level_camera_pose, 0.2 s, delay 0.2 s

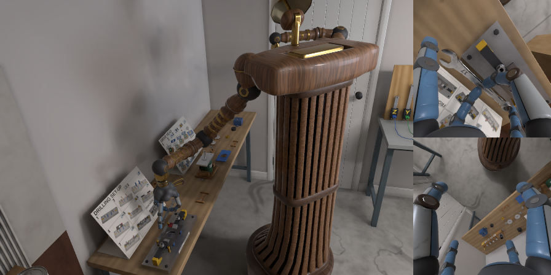R 423 663 2077, 0 100 0, -94 0 33, 195, tips 0 -110 179, 109 0 179, 0 109 179, -109 0 179. L -297 1091 1279, 1 100 1, 96 -1 -27, 11, tips 0 15 162, 128 0 172, 0 -16 163, -119 0 176. Base. Camera 1195, -4 46 89, 100 8 0
R606666769500600500406500533195t500500500i500500500m500500500r500500500 L426773570501600501596499473011t500500500i500500500m500500500r500500500 B500500500

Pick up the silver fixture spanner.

R606666769501600500406501533195 L421778548500600500596500472000t500497498m500505496r503500501
